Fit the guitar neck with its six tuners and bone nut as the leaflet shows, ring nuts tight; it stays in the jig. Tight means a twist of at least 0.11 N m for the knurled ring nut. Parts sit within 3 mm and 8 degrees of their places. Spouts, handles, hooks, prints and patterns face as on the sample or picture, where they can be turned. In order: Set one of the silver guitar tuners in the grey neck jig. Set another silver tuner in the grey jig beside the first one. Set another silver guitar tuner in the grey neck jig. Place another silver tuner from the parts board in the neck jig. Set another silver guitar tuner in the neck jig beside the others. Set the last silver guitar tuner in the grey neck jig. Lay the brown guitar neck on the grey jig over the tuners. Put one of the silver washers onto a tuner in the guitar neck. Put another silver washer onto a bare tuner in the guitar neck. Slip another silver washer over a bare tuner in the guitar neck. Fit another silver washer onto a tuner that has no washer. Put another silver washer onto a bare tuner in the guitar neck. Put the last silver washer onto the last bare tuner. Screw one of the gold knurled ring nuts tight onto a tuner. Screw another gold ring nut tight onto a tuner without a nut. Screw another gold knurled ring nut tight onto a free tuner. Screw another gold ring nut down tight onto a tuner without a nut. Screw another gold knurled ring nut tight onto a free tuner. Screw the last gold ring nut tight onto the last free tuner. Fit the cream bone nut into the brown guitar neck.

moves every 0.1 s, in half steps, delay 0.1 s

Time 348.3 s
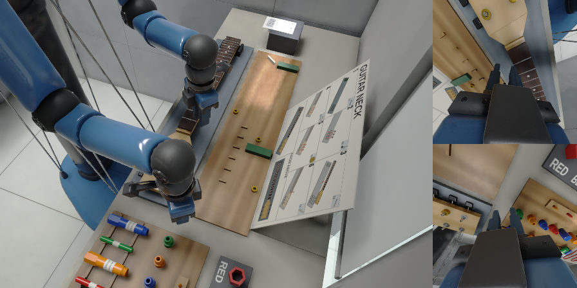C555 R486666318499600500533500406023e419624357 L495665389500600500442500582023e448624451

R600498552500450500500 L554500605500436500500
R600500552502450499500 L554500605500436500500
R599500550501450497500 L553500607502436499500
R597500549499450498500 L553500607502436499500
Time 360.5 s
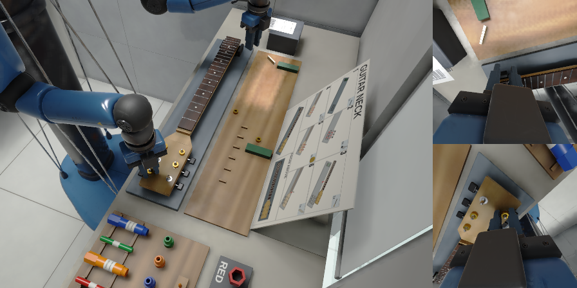C555 R461673348500600500417500444019e387628374 L535665470500600500428500431023e457624472

R500500500500384500500
R500500500500384500500
R500498500500382500500
R499498498500382500500
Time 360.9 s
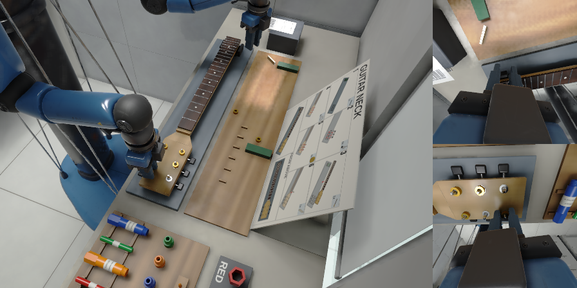C555 R461673348500600500491500400019e387628374 L535665470500600500428500431023e457624472

R499500498498384501500
R500500500498384501500
R498500501500382500500
R500500500500382500500
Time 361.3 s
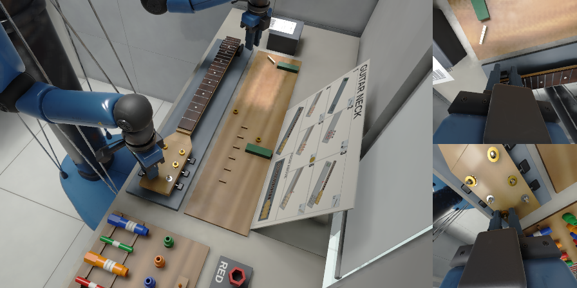C555 R461673347500600499573500431019e387628374 L535665470500600500428500431023e457624472

R500500500500384500500
R500500500500384500500
R500500500500384500500
R500498500500384500500
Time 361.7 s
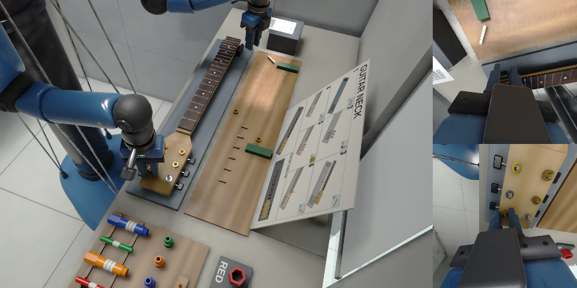C555 R461673347500600500599500514019e387628374 L535665470500600500428500431023e457624472

R500498500500382500500
R500500500500410500500
R500500500500458500500
hold
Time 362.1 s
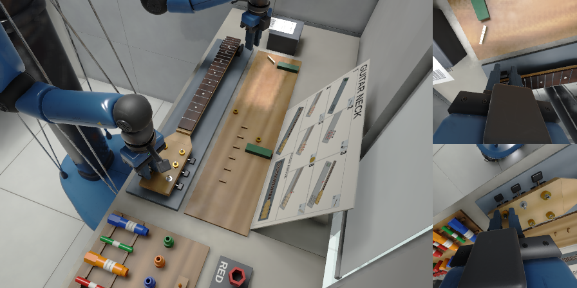C555 R461673347500600500558500582019e387628374 L535665470500600500428500431023e457624472

hold
R500500500500500500481
hold
hold
hold
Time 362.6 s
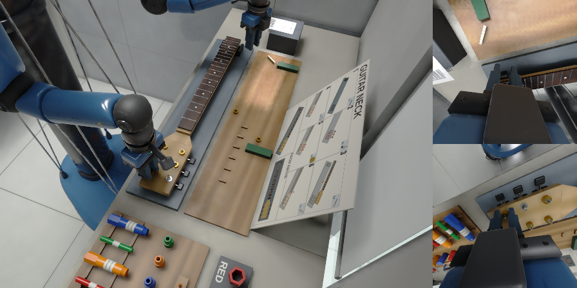C555 R461673347500600500554500584015e387628374 L535665470500600500428500431023e457624472

R498500501500508500500
R498500501500550500500
R498500501500594500500
R500500500500612500500
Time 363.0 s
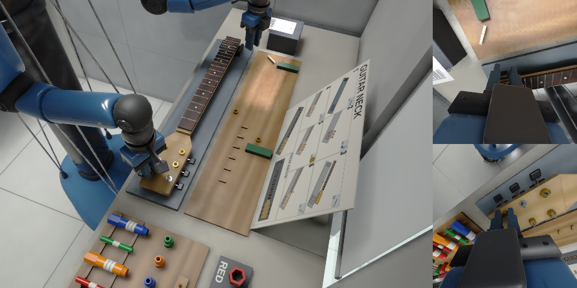C555 R461673347500600500574500567015e387628374 L535665470500600500428500431023e457624472

R500500500500616500500
R500500500500618500500
R500500500500618500500
R500500500500618500500
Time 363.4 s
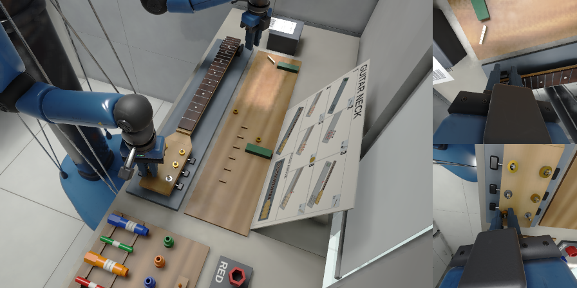C555 R461673347500600500599500485015e387628374 L535665470500600500428500431023e457624472

R500500500500616500500
R500500500499616498500
R500500500499618498500
R500500500500618500500
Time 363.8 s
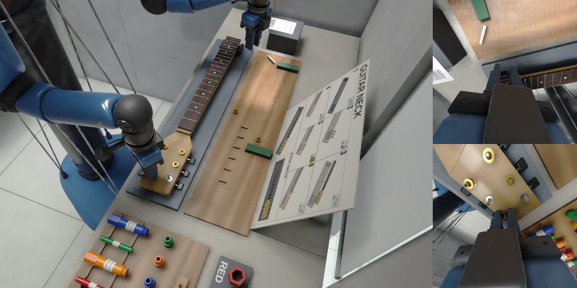C555 R461673347500600500550500413015e387628374 L535665470500600500428500431023e457624472

R500500500500616500500
R500500500500616500500
R500500500500616500500
R500500500500618500500
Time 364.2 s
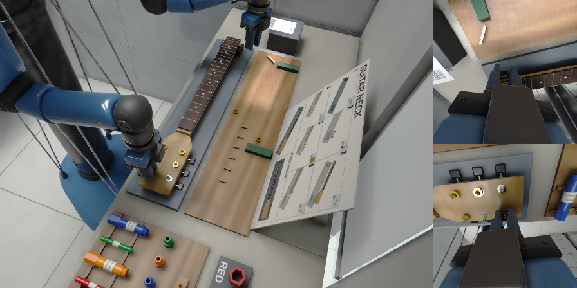C555 R461673348500600500463500407015e387628374 L535665470500600500428500431023e457624472

R500500500500618500500
R500500500500618500500
R500500500500616500500
R500500500500616500500
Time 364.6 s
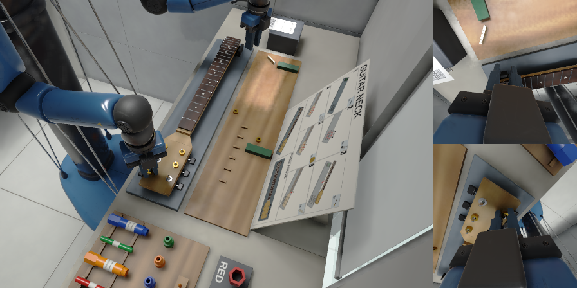C555 R461673348500600501404500471015e387628374 L535665470500600500428500431023e457624472

R499500498500616500500
R499500498500616500500
R500500500500618500500
R500500500498618501500
